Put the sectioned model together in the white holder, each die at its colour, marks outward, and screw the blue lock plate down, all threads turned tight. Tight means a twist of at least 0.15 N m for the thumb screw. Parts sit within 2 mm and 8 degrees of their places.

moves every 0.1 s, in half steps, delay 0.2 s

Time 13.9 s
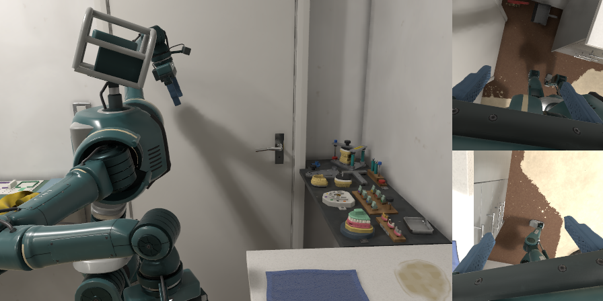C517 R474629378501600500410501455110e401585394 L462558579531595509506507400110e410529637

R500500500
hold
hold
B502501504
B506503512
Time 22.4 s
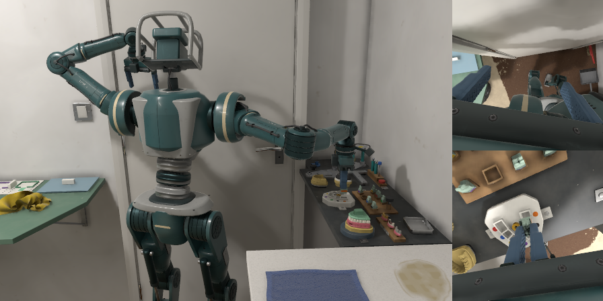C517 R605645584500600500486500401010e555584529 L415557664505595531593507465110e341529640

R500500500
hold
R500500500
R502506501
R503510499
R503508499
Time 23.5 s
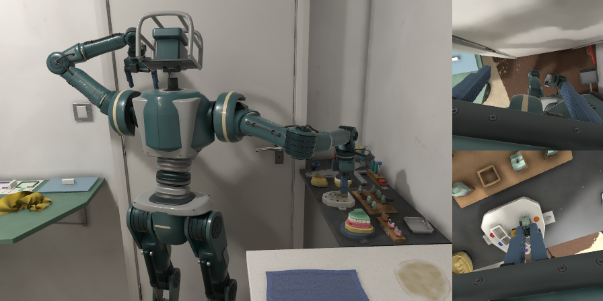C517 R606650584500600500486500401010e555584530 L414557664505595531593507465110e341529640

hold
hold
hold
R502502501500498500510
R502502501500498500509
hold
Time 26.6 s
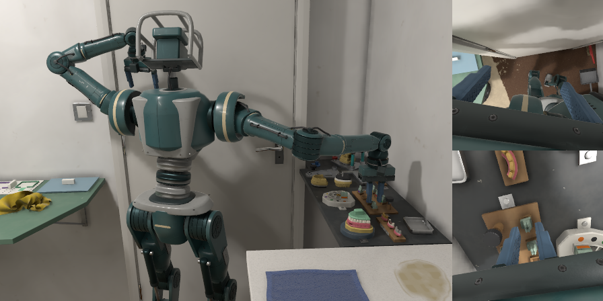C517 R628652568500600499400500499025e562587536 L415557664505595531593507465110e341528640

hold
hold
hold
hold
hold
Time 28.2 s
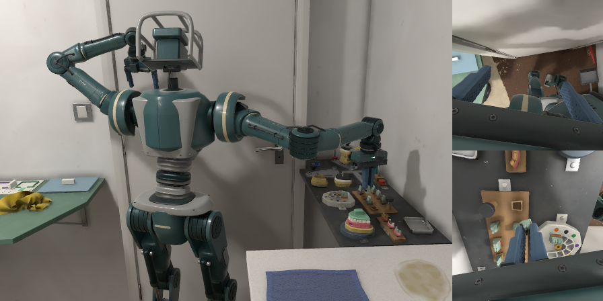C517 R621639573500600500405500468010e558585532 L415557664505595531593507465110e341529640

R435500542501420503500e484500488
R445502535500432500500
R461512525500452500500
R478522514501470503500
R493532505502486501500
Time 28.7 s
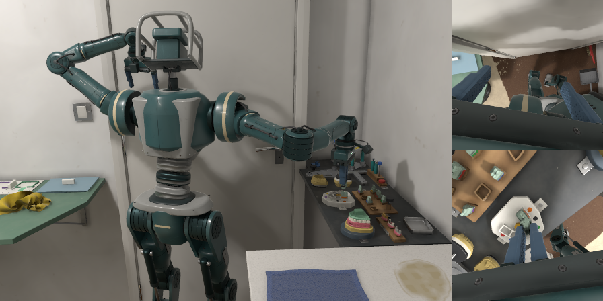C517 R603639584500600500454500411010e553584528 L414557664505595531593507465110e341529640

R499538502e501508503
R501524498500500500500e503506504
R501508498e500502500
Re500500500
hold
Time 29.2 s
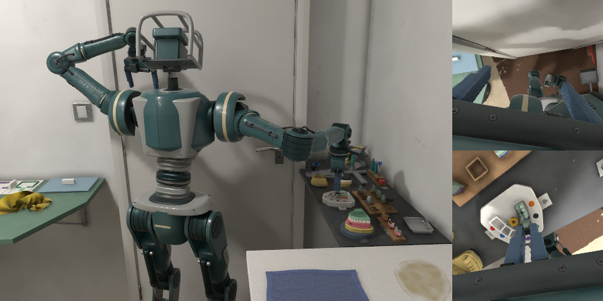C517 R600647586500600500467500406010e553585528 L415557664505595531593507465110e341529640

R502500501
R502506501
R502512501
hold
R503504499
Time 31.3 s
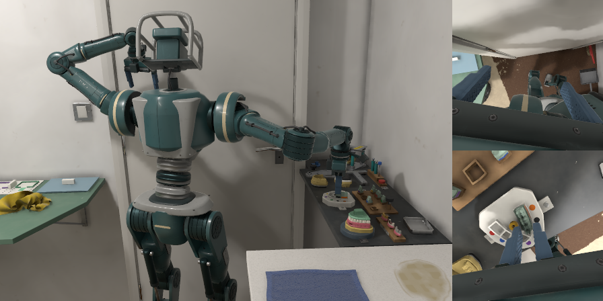C517 R601648586499600500466500406019e553585529 L415557664505595531593507465110e341529640

R564492492500554500500
R579498490500570500504e540500533
R590500489498578499500e543502539
R593502488498580499500e547498545
R593502488500580500500e547494550
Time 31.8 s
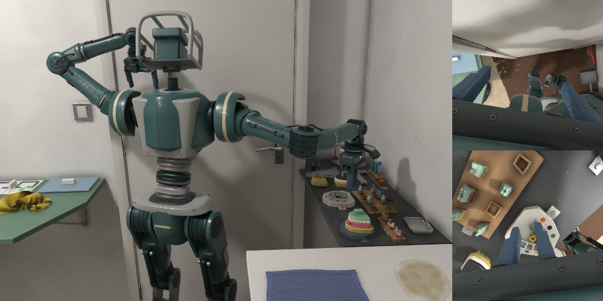C517 R615643584499600500431500428023e560585534 L414557664505595531593507465110e341529640

R581502489501572498503e541494547
R564506492499556497500e532494540
R545514495499538497500e524496532
R526524497500522500500e515500523
R513522497500510500500
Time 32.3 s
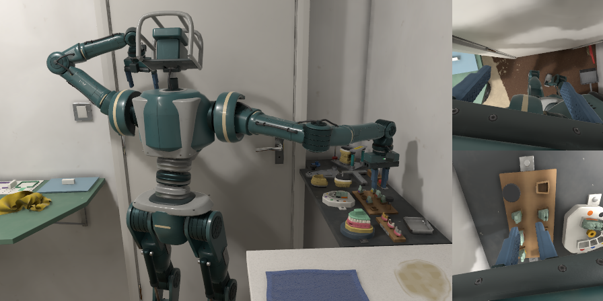C517 R638644580499600500401499488026e572584546 L415557664505595531593507465110e341529640

hold
R500502500
hold
hold
R498512499
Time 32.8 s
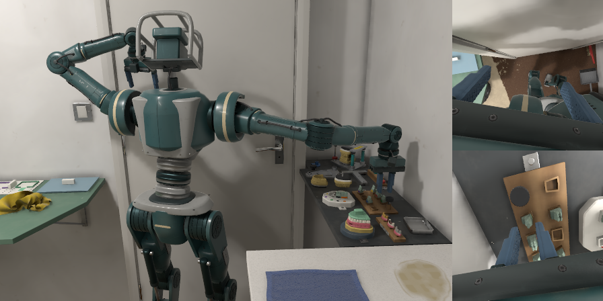C517 R641648580499600500400499499026e574584550 L414557664505595531593507465110e341528640

R498522499
R498524499
R500518500
R500512500
R501508503501500498474
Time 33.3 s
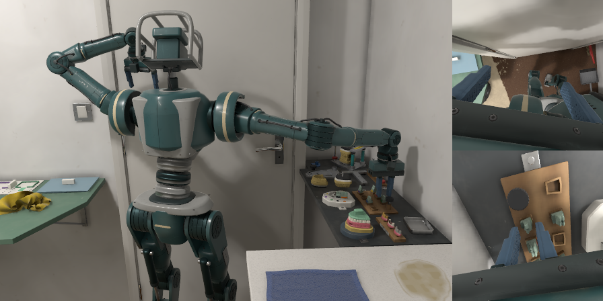C517 R641652580499600500400499499026e574584550 L415557664505595531593507465110e341528640

hold
hold
hold
hold
hold
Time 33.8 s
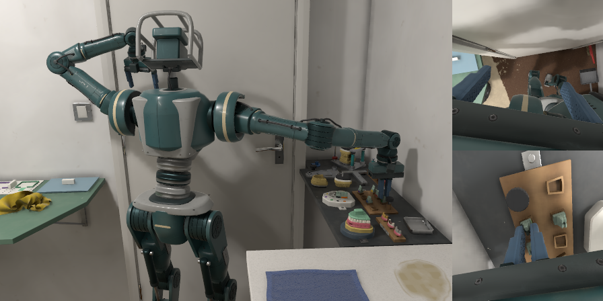C517 R641654580500600500400500499010e574584550 L415557664505595531593507465110e341528640

R500498500
R498480499
R498460499
R498450499
R493448501497496501500
R480458504497488501500e489504486
R465472507500480500500
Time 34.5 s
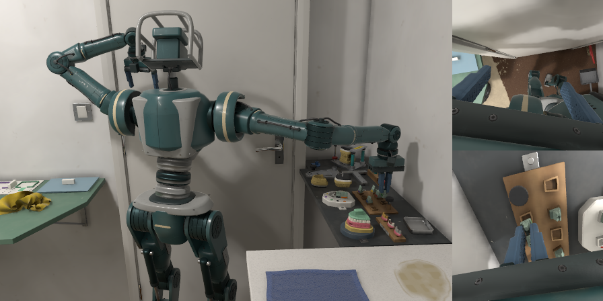C517 R641646580500600500400500499010e573583549 L414557664505595531593507465110e341528640

R444486510502470501500
R425496512500460500500
R412500515500452500500e459510456
R404500518499448502500e455512456
R402500519501446503500e459506462
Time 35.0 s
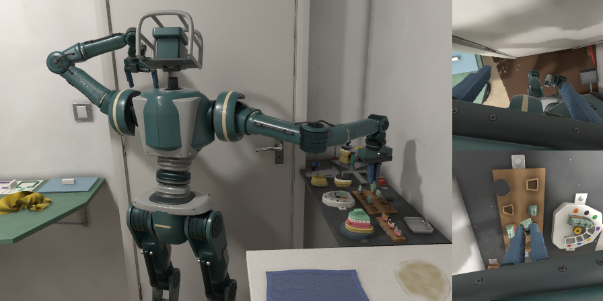C517 R629639582501600499403501476010e567584540 L415557664505595531593507465110e341528640

R403502517501446503500e458500464
R415502514499454502500e465500472
R432504511499464502500e472506480
R455516509501476503500e485504490
R475526506501486503500e490502493
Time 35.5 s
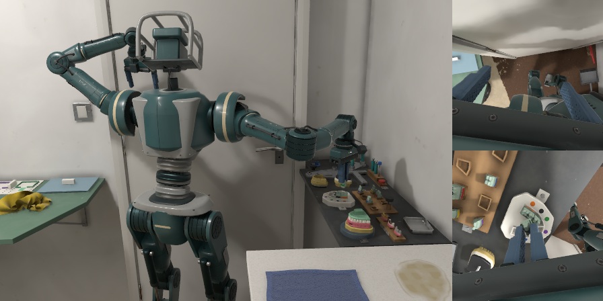C517 R603639587501600499426500433010e555585530 L414557664505595531593507465110e341529640

R491534500500492500500e496502498
R499536497e496506498
R501522498e500500500
Re500500500
hold
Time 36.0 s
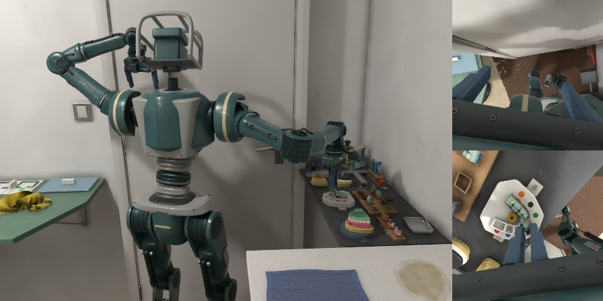C517 R597647588500600499435500424010e552587528 L415557664505595531593507465110e341529640

R500500500
R500502500
R500506500
R503510499
R503508499
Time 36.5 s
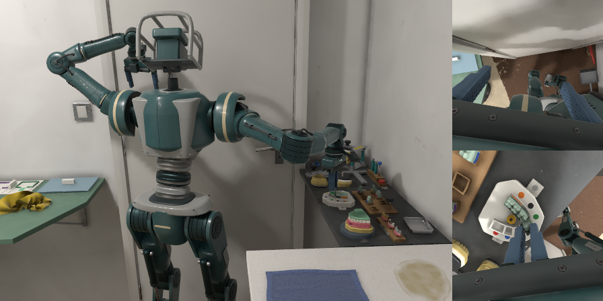C517 R597647588500600500435500424010e552587528 L415557664505595531593507465110e341529640

R500504500
R500504500
R500508500
R500510500501500503500
R500508500
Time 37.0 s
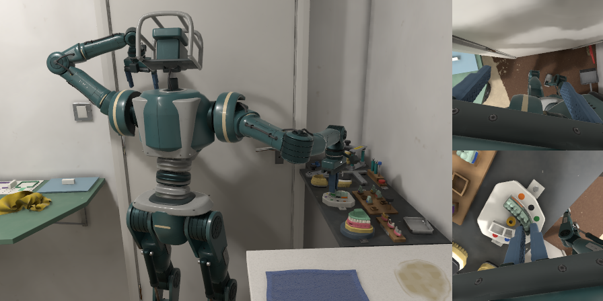C517 R597649588500600500435500424010e552587528 L414557664505595531593507465110e341529640

hold
hold
R500502500500500500510
R500502500500500500508
hold
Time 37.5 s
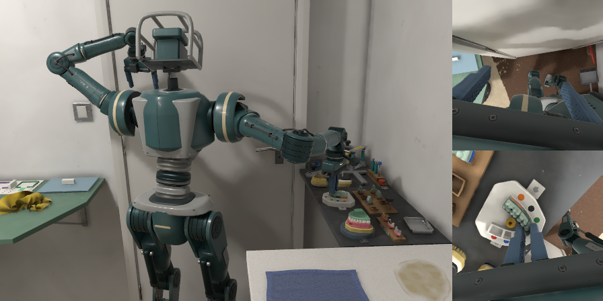C517 R597651588499600500435499424010e553587528 L414557664505595531593507465110e341529640

hold
R500490500500502500500
R504472502
R513464506500510500500
R524470514500520500500e520500514
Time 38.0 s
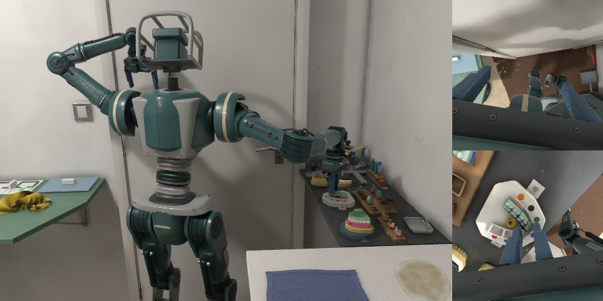C517 R597649588499600500435499424018e553587528 L415557664505595531593507465110e341529640

R544482524498534499504e537506529
R566494537500552500500e555502547
R583500545500564500503e563494558
R587500550500570500500e565490568
R580502546501564498500e557488566
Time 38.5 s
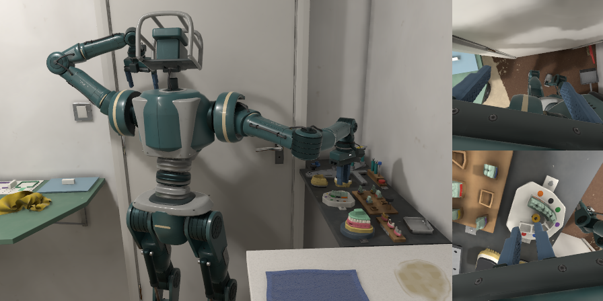C517 R609644594499600500413499450025e561586535 L414557664505595531593507465110e341529640

R566506537501552498500e545486558
R546514525500536500500e527494540
R527522513499520497500
R511522505499510497500
R504512502
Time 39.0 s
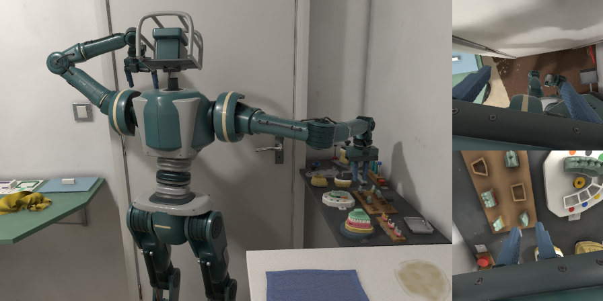C517 R627646604499600500400499496025e575584551 L415557664505595531593507465110e341529640

hold
hold
hold
R499510497
R498520499
R500522500
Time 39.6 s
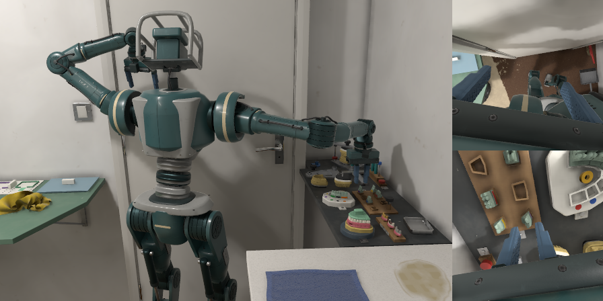C517 R628648604500600499400500499025e576583552 L415557664505595531593507465110e341529640

R500518500
R500514500
R500508500502498501475
R500504500
R500502500500500500500
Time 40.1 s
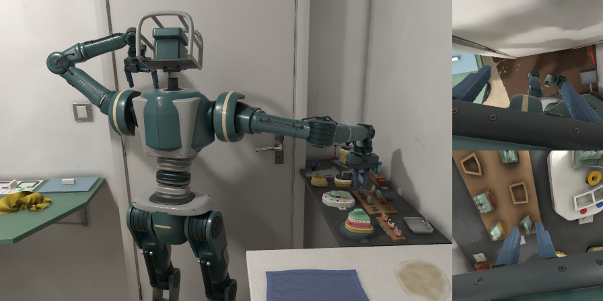C517 R628653604500600499400500499025e576583553 L415557664505595531593507465110e341529640

R500500500
R500496500
R500480500
R500462500
R496450498
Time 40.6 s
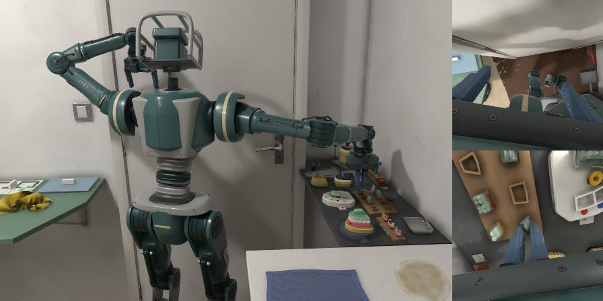C517 R628653604500600500400500498011e576583553 L415557664505595531593507465110e341529640

R493446496
R481456493
R466472488e480516472
R447486481500502500500
R430496475
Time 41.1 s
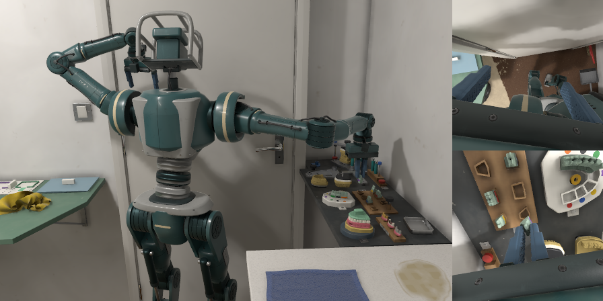C517 R626641604500600500400500498011e574583550 L415557664505595531593507465110e341529640

R417500468499502502500
R413500468499502502500
R422502473e450512453
R437504478501502503500e459514466
R457514483e468512475
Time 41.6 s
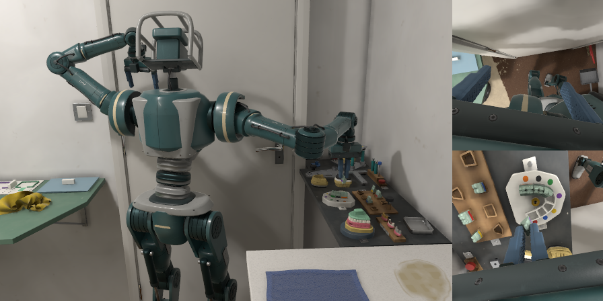C517 R606639597500600500400500500011e562587536 L415557664505595531593507465110e341529640

R476526490
R491534496500500500500
R497534496
R499522497
hold
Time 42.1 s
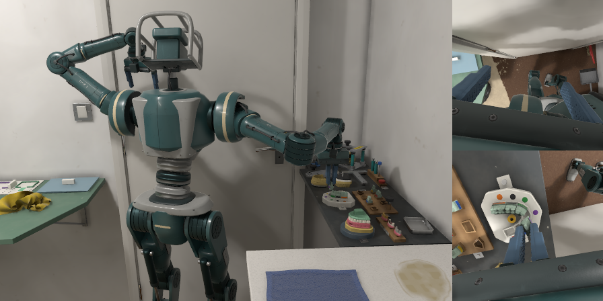C517 R596644593499600500400499500011e555589530 L414557664505595531593507465110e341529640

hold
hold
R502506501
R502512501498500499500
hold
R501504498
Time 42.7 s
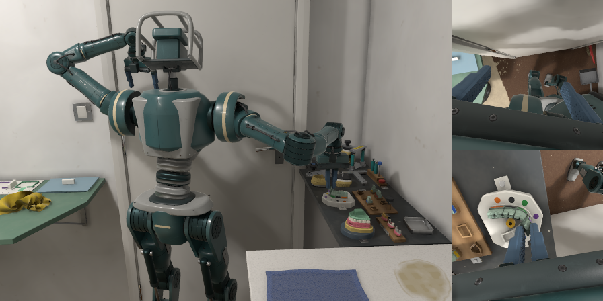C517 R596648592499600500400499501011e555589530 L414557664505595531593507465110e341529640

R499504497
R498508499
R500508500
R502508501
Re498508499
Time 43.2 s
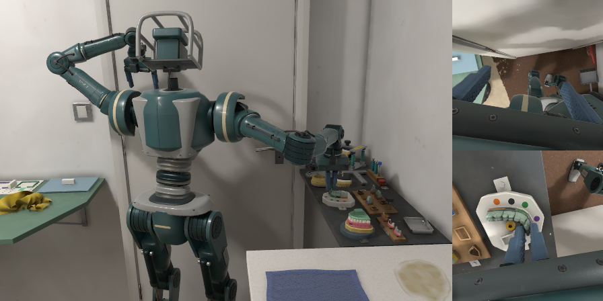C517 R596650592500600499400500500011e555589530 L414557664505595531593507465110e341529640

hold
hold
hold
R501500498500500500510
R501500498500500500508
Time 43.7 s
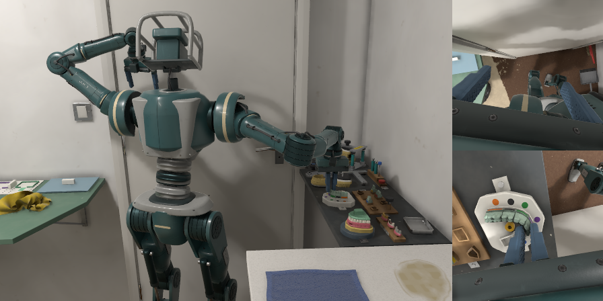C517 R596651592500600499400500500011e555590530 L414557664505595531593507465110e341529640

R500500500
hold
R500490500
R502474501
R513466504
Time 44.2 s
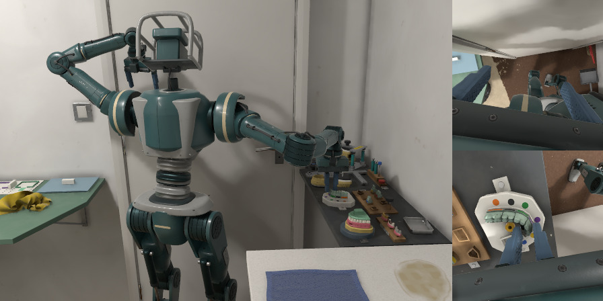C517 R596651592500600499400500500019e555590530 L415557664505595531593507465110e341529640

R527470509
R549482513500500500503
R573492520e545498540
R590498526e553496551
R598500528500498500500e558486560
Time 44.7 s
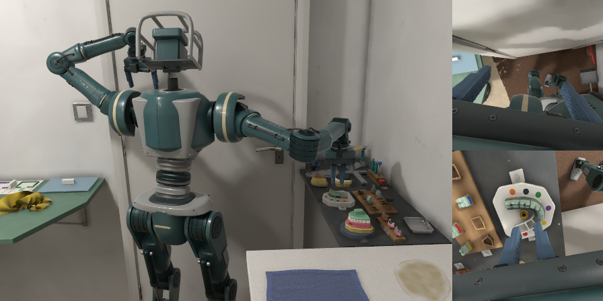C517 R604644594500600500400500501022e559588533 L414557664505595531593507465110e341529640

R599500529500498500503e557480566
R599500529501498498500e552482570
R590504526
R573506520
R551514514
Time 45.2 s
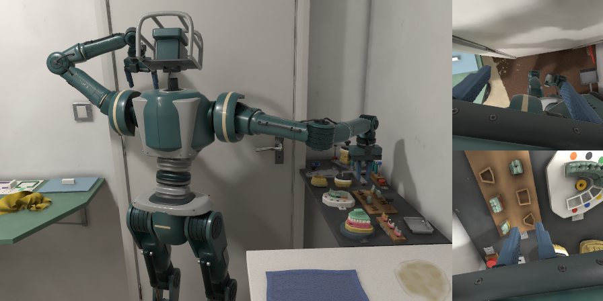C517 R631644602499600500400499499025e574584550 L415557664505595531593507465110e341529640

R530524508
R513524502
R504512500
hold
hold
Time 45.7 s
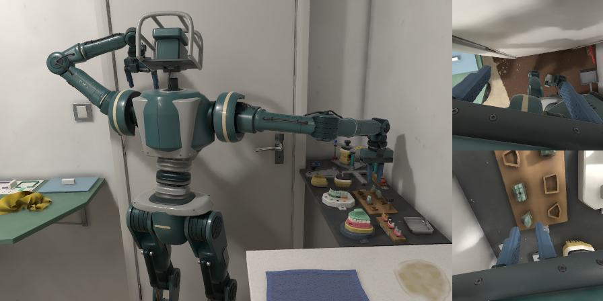C517 R641648604500600500400500499025e581580562 L415557664505595531593507465110e341529640

R497512501
R497522501500498500500
R500522500
R502518501
R500514500
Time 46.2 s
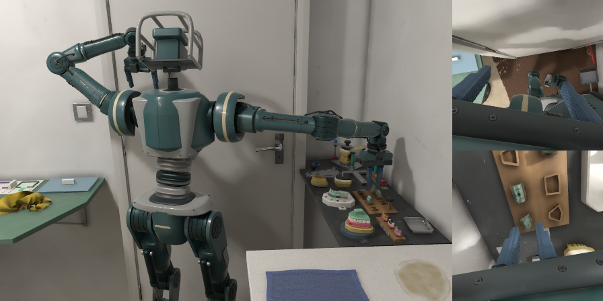C517 R641651604500600500400500498025e581580562 L415557664505595531593507465110e341529640

R500508500500500500476
hold
hold
hold
hold
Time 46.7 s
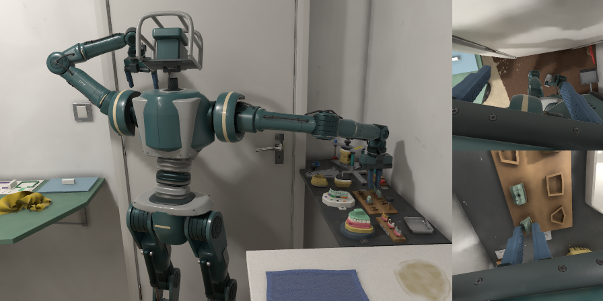C517 R641654605500600500400500498011e581580563 L415557664505595531593507465110e341529640

hold
R500496500
R500476500
R498456499
R494446499500504500500
R487446498498508499500
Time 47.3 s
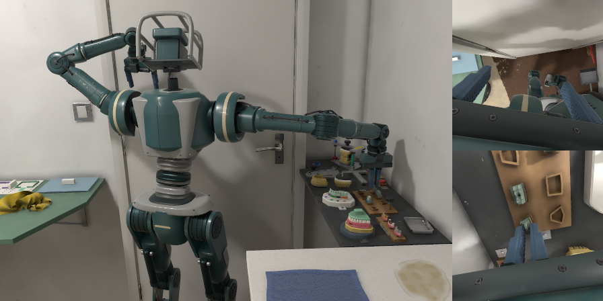C517 R641651605500600500400500498010e581580563 L415557664505595531593507465110e341529640

R474460494499516502500
R458476490499526502500e480518463
R432490484500542500500e467528444
R410498483500554500500e457528434
R399500479500560500500e450524433
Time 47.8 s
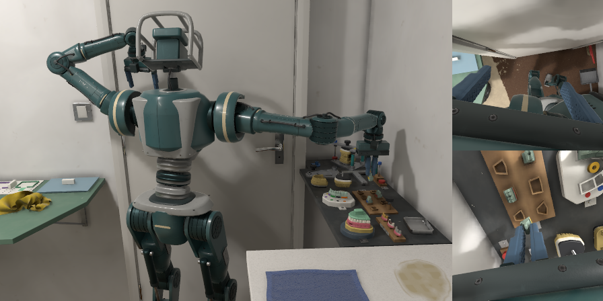C517 R635640603500600499401500511010e578582556 L415557664505595531593507465110e341529640

R395502477499564502500e447520436
R401502478501560503500e449520446
R413502482501552503500e454518457
R437512487501538503500e464516469
R461524492499524502500
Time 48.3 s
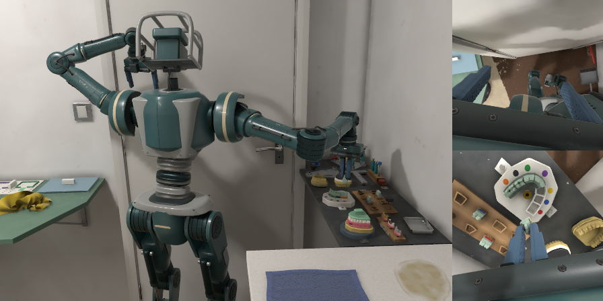C517 R609639598501600500421501562010e564589538 L414557664505595531593507465110e341529640

R482536496
R495538497
R498524499
R498508499
hold
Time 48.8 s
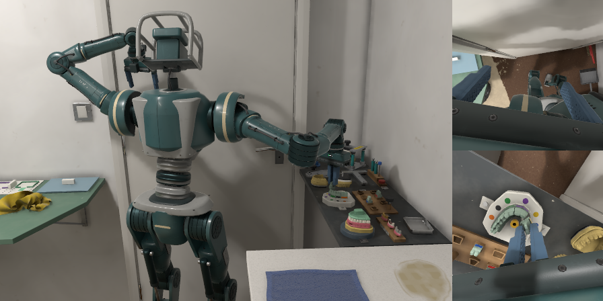C517 R599646596500600499435500576010e558591534 L415557664505595531593507465110e341529640

hold
R502506501
R504512502500502500500
R502510501
R498504499
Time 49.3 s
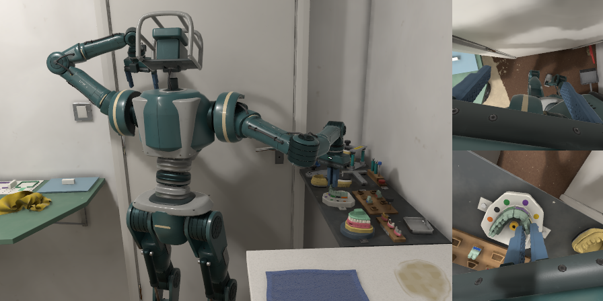C517 R599648596500600499435500576010e558591533 L414557664505595531593507465110e341529640

R498504499
R500508500
R500508500
R500506500
R500504500
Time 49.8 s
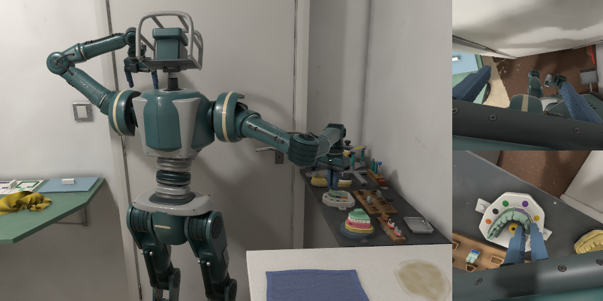C517 R599650596500600499436500577010e558591534 L414557664505595531593507465110e341529640

hold
hold
R500502500500500500510
R500502500500500500508e496508498
hold
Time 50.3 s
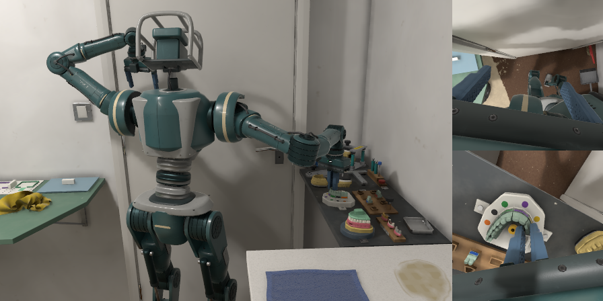C517 R599651596500600499436500577010e558591534 L414557664505595531593507465110e341529640

hold
R500496500
R501482498500498500500
R506466496500494500500
R518466491500486500500
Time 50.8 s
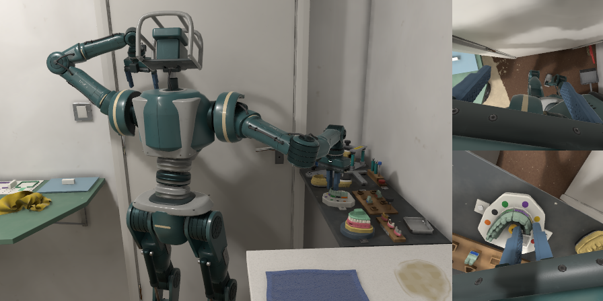C517 R599650596500600499436500577018e558592534 L415557664505595531593507465110e341529640

R530476484500474500504
R552488472500454500500e506498505
R572496462500438500506e513498511
R584500457500430500500e518488513
R585500455500428500500e522486518
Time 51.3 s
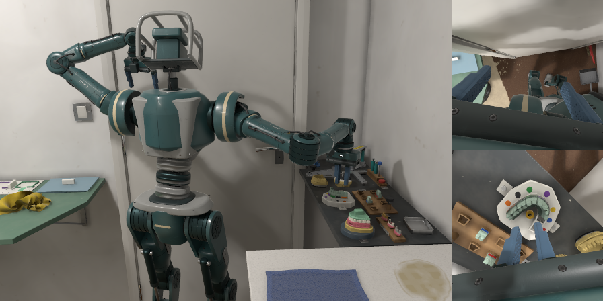C517 R608644591499600500417500556024e559590534 L414557664505595531593507465110e341529640

R572504462500438500500e522490520
R556510472501452498500e520496519
R536520482499470497500
R516524490498484499500
R506516496
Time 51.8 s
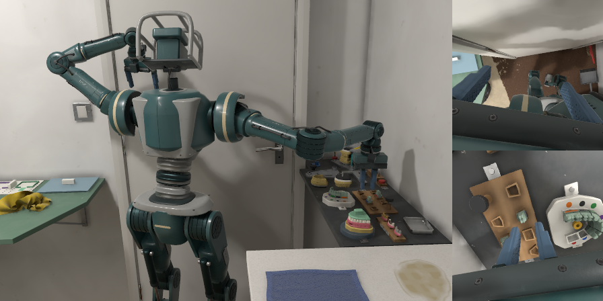C517 R627645581499600500400499504024e565588539 L415557664505595531593507465110e341529640

hold
R500500500501500498500
hold
R500502500
R499512502
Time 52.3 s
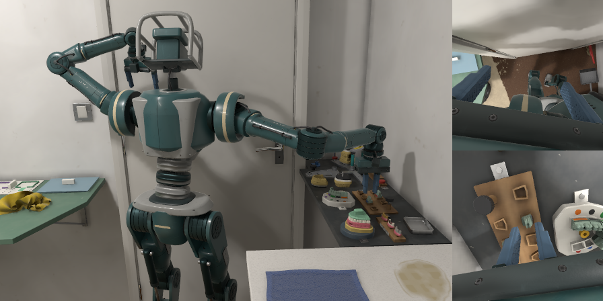C517 R628648580500600500400500499024e565588540 L415557664505595531593507465110e341529640

R499520502
R500522500
R500518500
R500512500
R500508500500500500476
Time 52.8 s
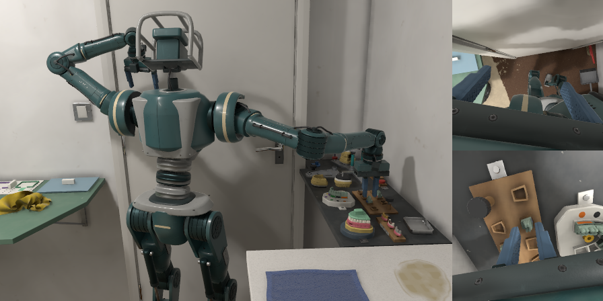C517 R628652580500600500400500499024e566588540 L415557664505595531593507465110e341529640

hold
hold
hold
hold
hold
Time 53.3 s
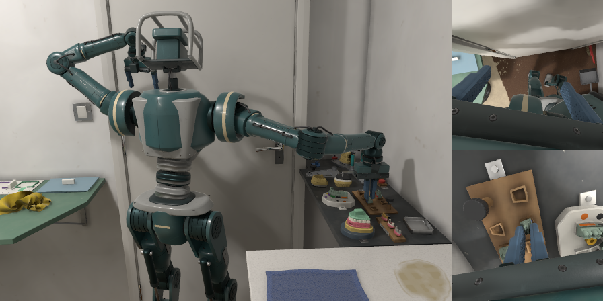C517 R628654580500600500400500499010e566588540 L415557664505595531593507465110e341529640

R500496500
R500478500
R498458499e495500496
R495446502500506500500e495502496
R492444507500512500500
R483458512500524500500
